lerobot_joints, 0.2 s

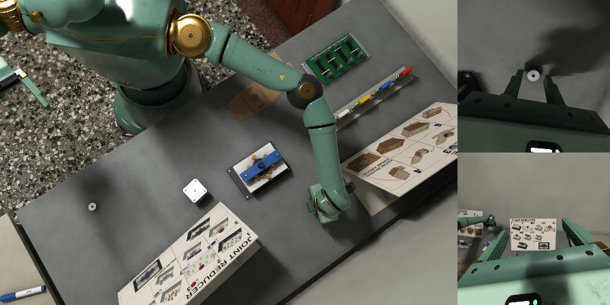R joints 111 44 -49 135 -131 70 20, 440 -32 520, 60 79 -15, 79 -57 22, 110. L joints 79 79 -83 59 -109 85 70, 436 669 29, 0 -1 -100, 89 45 0, 43. Torso joints 204. Base. Camera 588 420 1241, -22 -4 -98, -18 98 0
{"right_j1.pos": 111.3, "right_j2.pos": 44.3, "right_j3.pos": -48.6, "right_j4.pos": 135.3, "right_j5.pos": -131.4, "right_j6.pos": 70.0, "right_j7.pos": 20.5, "right_grip.pos": 100, "left_j1.pos": 78.8, "left_j2.pos": 79.2, "left_j3.pos": -82.8, "left_j4.pos": 58.8, "left_j5.pos": -108.8, "left_j6.pos": 85.5, "left_j7.pos": 70.4, "left_grip.pos": 39, "t1.pos": 203.5, "forward.pos": 0.0, "left.pos": 0.0, "turn_left.pos": 0.0}

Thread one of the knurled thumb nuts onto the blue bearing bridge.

{"right_j1.pos": 111.3, "right_j2.pos": 44.3, "right_j3.pos": -48.6, "right_j4.pos": 135.3, "right_j5.pos": -131.4, "right_j6.pos": 70.1, "right_j7.pos": 20.5, "right_grip.pos": 100, "left_j1.pos": 77.4, "left_j2.pos": 78.4, "left_j3.pos": -82.8, "left_j4.pos": 57.9, "left_j5.pos": -107.5, "left_j6.pos": 83.6, "left_j7.pos": 70.8, "left_grip.pos": 39, "t1.pos": 203.5, "forward.pos": 0.2, "left.pos": 0.0, "turn_left.pos": 0.0}
